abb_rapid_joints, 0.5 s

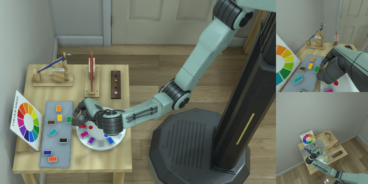R joints -50 28 87 -53 -107 124, 602 327 56, 59 11 -80, 16 -99 -1, 11, tips 20 35 148, 21 77 150, 8 52 89, -13 49 79. Torso joints 550. Camera 279 1141 1460, 6 -58 -81, -98 -18 6
MoveAbsJ [-50.1,27.6,87.0,-52.9,-107.0,123.6], vmax, fine, tool0;
g_MoveTo 10.6;
Set_thumb [19.7,35.0,148.5];
Set_index [20.5,77.4,150.3];
Set_middle [8.4,51.8,88.7];
Set_ring [-13.4,48.6,78.9];
Set_torso [550.2];

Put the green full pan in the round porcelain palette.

MoveAbsJ [-47.8,27.9,85.1,-51.7,-103.6,121.5], vmax, fine, tool0;
g_MoveTo 10.5;
Set_thumb [19.5,35.0,148.5];
Set_index [20.2,76.9,150.2];
Set_middle [8.3,51.8,89.0];
Set_ring [-13.4,48.6,79.8];
